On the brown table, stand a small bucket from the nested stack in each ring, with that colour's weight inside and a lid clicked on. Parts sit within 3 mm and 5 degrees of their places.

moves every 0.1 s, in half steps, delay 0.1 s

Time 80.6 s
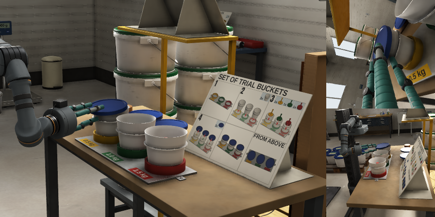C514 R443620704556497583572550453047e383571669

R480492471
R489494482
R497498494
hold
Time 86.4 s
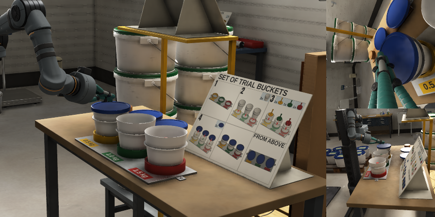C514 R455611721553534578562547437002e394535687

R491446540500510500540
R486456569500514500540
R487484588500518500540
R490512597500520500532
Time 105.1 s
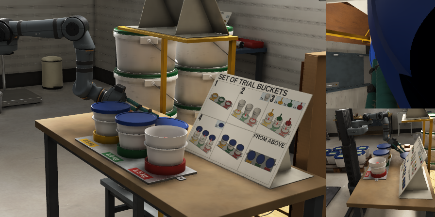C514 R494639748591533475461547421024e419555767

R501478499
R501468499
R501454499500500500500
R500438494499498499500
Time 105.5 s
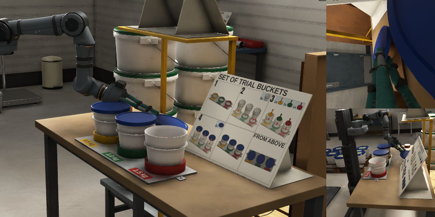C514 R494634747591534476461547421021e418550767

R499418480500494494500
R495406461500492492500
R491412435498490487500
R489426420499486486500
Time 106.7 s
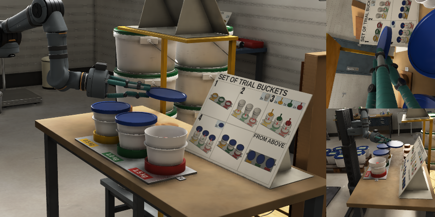C514 R488600701600510499494551414021e403535713

R484504390499488489500
R485508392498490490500
R485512389500494492500
R484516390500496494500
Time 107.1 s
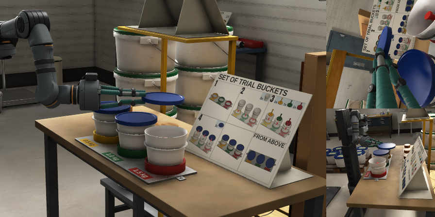C514 R484601678600501508507550414021e396546692

R486522390
R489526396
R493530415
R497530441
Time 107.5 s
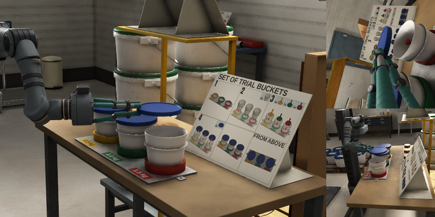C514 R481605655599498511511550414021e388560677

R501518469
hold
hold
hold
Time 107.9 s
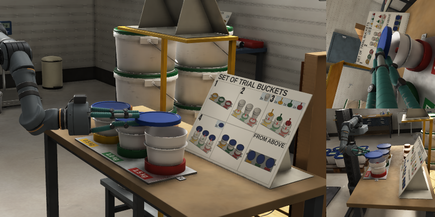C514 R481609647599498511510550414021e386568674

hold
hold
R509518502
R516536506
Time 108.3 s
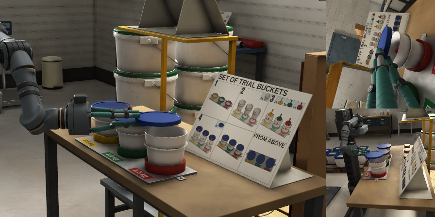C514 R481609647599498510510550414021e386567674

R514540505
R506532500
R501522499
R500514500500500500525
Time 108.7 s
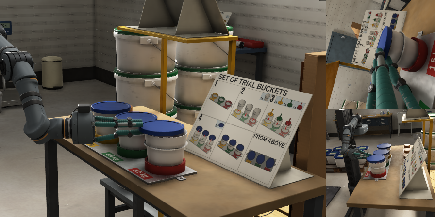C514 R484617647599498510510550414021e387576675

R500508500
hold
hold
hold
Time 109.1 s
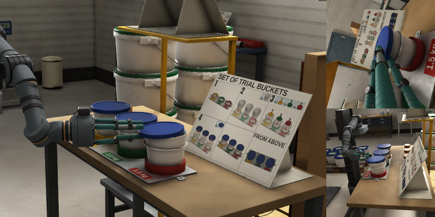C514 R484619647599498511510550414037e386579675

hold
hold
R499506501
R494512500
R486510498
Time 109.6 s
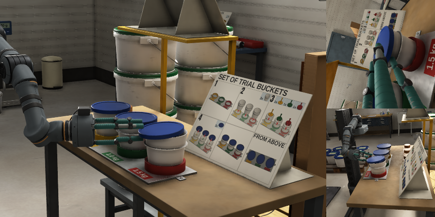C514 R483619648599498510510550414046e386579675

R474504496
R467498497
R469492499500500500500
R480494498
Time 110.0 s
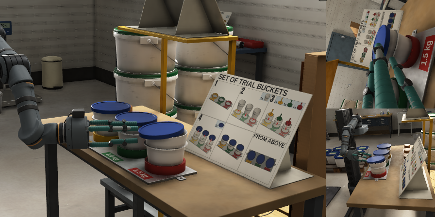C514 R479620647599498510510550414046e384578673

R493498499
hold
hold
R499482499
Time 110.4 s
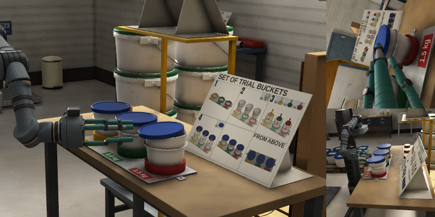C514 R476619647599498510510550414046e383575672

R500466497
R511470499
R524486503
R527496503
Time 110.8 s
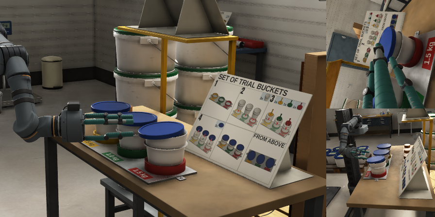C514 R477614646599498510510550414046e384571672

R521498500
R517498502
R517498502
R514500502
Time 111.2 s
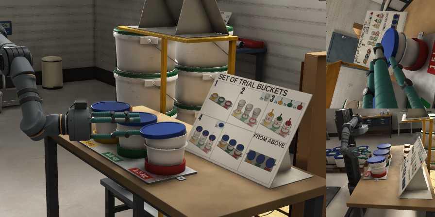C514 R482614647599498510510550414046e386572674

hold
R503502500
R500500500500500500460
R493496499500500500460
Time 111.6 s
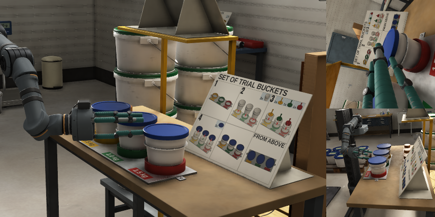C514 R484614647599498510510550414046e387573675

R487490499500500500460
R490476499500500500460
R500464500499500501500
R520470502499500510500
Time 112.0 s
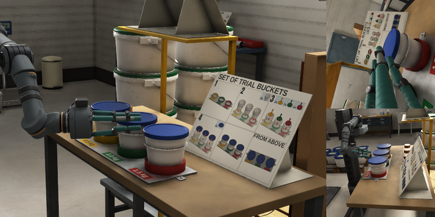C514 R482611647599498510510550414026e386570674

R540486507498500520500
R556500507498500526500
R563508508498500528500
R563512506497500530500
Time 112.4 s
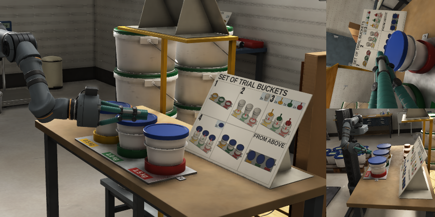C514 R489608648599510510504550413003e390561677

R557514506496502529500
R545516504497502524500
R533514503498502517500
R515510498499502510500
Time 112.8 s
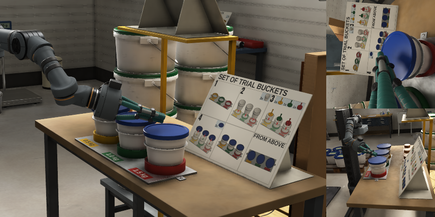C514 R502611650595530511495548412002e396560680

hold
hold
R500500500
R500502500
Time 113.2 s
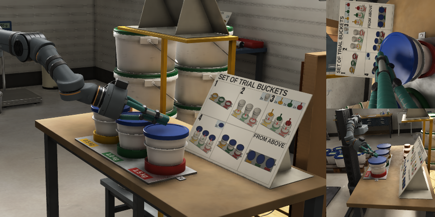C514 R504612650593534510492547412002e397561681

R500512500
R500522500
R500528500
R500528500
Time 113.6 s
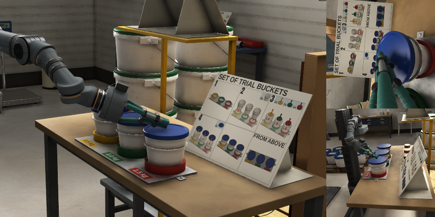C514 R504615650593534510492547412002e397564681

R500534500
R500542500
R500544500
R503544500
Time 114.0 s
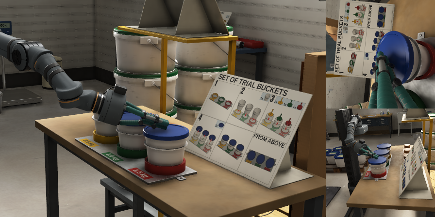C514 R503615650595531510494547412002e396569680

R503544500
hold
R503534500
R501522499
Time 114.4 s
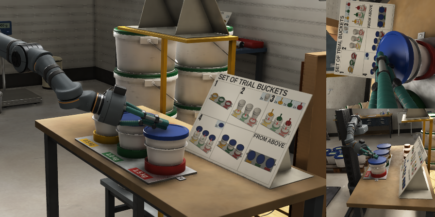C514 R503615650595531510494547412002e396571680

R500508500
R500494500
R500484500
R500476500
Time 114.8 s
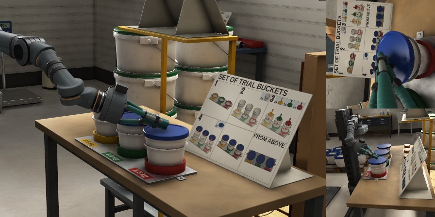C514 R504615649593534510492547412002e397565680

R499484501
hold
hold
hold
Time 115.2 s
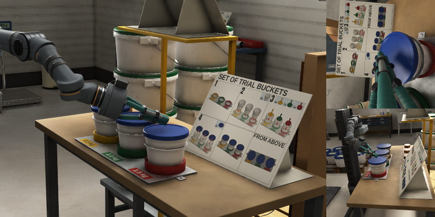C514 R503612650593534510492547412002e397561681

R489474498
R476450497500500500540
R449440497500500500540
R423442495500500500540
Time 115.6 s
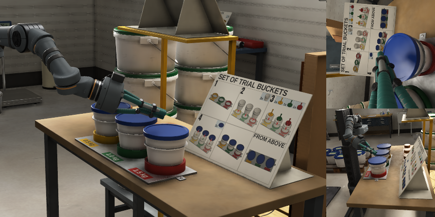C514 R500605649594534509492547412005e396554680

R408450492500498503540
R408462494500498503540
R423478495500498500540
R448490498500496500537
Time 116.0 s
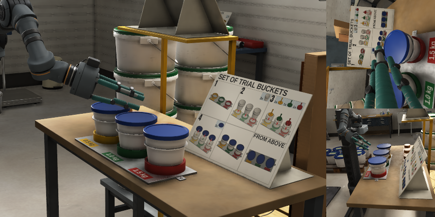C514 R481595647594534508490546412037e386534680

R474498498
R492502500501498501500
hold
hold
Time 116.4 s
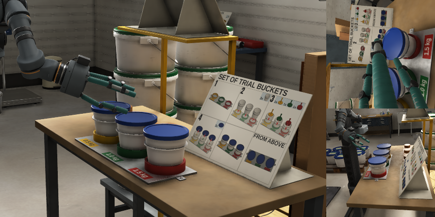C514 R476595647594534509492547412070e382531679

hold
hold
hold
hold
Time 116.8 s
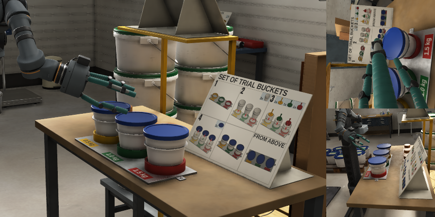C514 R476594647593534509492547412070e382531679

hold
hold
hold
hold
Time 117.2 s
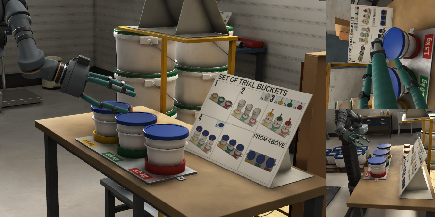C514 R476595647593534509492547412070e382531679

done
